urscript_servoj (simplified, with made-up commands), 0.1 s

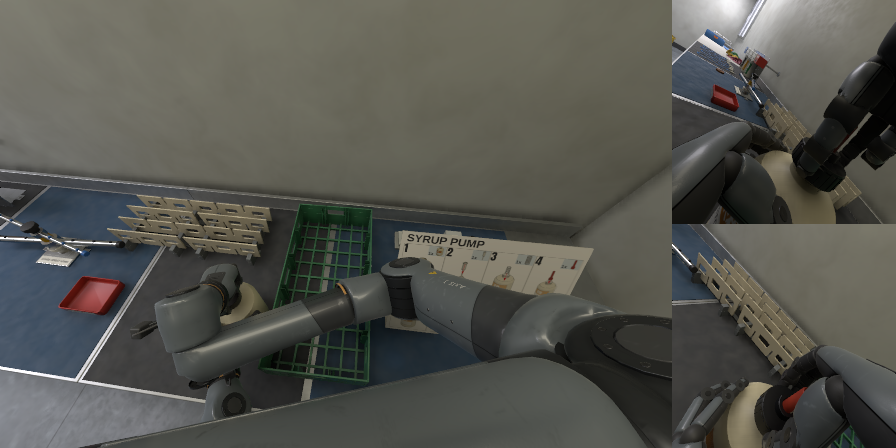R joints 44 0 -83 98 5 -101 96, 375 195 1008, 1 2 -100, 100 1 1, 46, tips 16 15 124, 26 79 124, 6 77 124, -13 42 57. L joints -45 21 -22 106 -116 -34 -149, 370 204 952, 88 -38 -28, -41 -91 -3, 96, tips 18 20 118, 28 -100 125, 6 -104 125, -17 -102 122. Torso joints 816. Base. Head -10 53. Camera 124 -13 1562, 59 -11 -80, -17 -98 0
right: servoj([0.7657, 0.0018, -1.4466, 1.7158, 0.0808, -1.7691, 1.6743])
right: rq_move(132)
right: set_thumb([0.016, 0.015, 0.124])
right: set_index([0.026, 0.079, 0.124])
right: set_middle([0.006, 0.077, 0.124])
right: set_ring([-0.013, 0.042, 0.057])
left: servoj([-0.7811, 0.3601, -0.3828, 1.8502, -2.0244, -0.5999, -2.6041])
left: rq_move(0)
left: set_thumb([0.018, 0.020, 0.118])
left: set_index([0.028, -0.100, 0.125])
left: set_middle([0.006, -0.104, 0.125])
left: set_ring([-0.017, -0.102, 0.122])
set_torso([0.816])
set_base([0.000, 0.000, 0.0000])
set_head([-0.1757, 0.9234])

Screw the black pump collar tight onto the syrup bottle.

right: servoj([0.7667, 0.0004, -1.4428, 1.7143, 0.0834, -1.7695, 1.6716])
right: rq_move(169)
right: set_thumb([0.017, 0.020, 0.124])
right: set_index([0.026, 0.077, 0.124])
right: set_middle([0.006, 0.075, 0.124])
right: set_ring([-0.013, 0.041, 0.058])
left: servoj([-0.7785, 0.3582, -0.3847, 1.8457, -2.0275, -0.6030, -2.6044])
left: rq_move(15)
left: set_thumb([0.015, 0.012, 0.120])
left: set_index([0.029, -0.091, 0.127])
left: set_middle([0.006, -0.093, 0.126])
left: set_ring([-0.018, -0.098, 0.123])
set_base([0.000, 0.000, -0.0001])
set_head([-0.1736, 0.9225])
